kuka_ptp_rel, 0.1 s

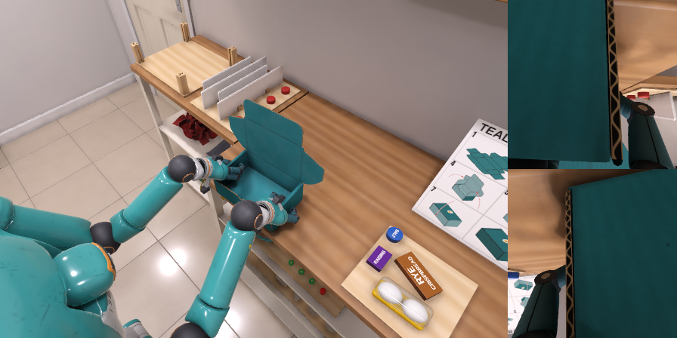R joints 44 -1 -4 92 -7 -79 -72, 635 -106 895, 71 5 -70, -1 100 6, 9, tips 0 -11 144, 12 14 145, -12 15 145. L joints 41 -6 -3 96 -16 -77 -75, 626 109 908, 77 2 -64, -3 100 -1, 6, tips 0 18 145, 12 -6 146, -12 -4 146. Torso joints 477. Base. Camera 247 -405 1646, 43 49 -76, 72 -69 -4

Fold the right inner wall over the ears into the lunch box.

R: PTP_REL {A1 -0.35, A2 -0.02, A3 -0.84, A4 0.16, A5 -1.46, A6 0.97, A7 0.52}
R: GRIP(0.0)
L: GRIP(0.0)
